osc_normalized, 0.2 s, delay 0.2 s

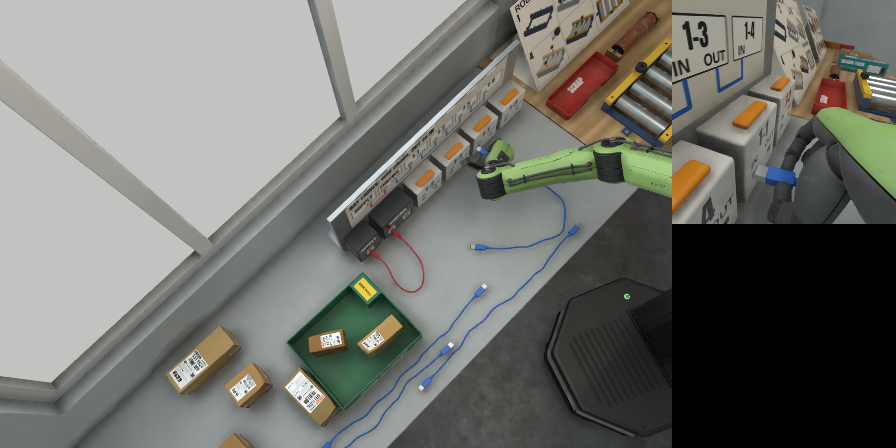R 303 -638 69, 12 -45 -89, -91 -41 9, 3, tips 18 33 106, 20 59 108, 7 44 63, -10 42 56. Base. Camera 747 -12 1621, 1 -36 -93, -92 35 -15

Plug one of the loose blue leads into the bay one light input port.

[-0.053, -0.033, -0.092, -0.013, -0.025, -0.049, 0.99, 0.000, 0.000, 0.000, 0.000, 0.000, 0.000, 0.000, 0.000, 0.000, 0.000, 0.000, 0.000, 0.000, 0.000, 0.000]
